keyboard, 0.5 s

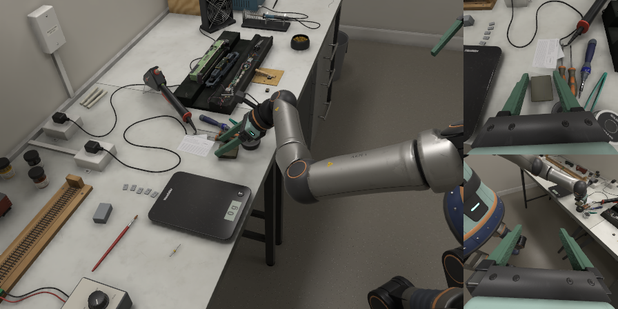R 483 532 863, -70 52 -49, -57 1 82, 80. L -81 767 861, -73 67 13, 19 1 98, 51. Camera 796, -5 68 73, 100 7 0

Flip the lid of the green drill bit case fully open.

L> f4 s1
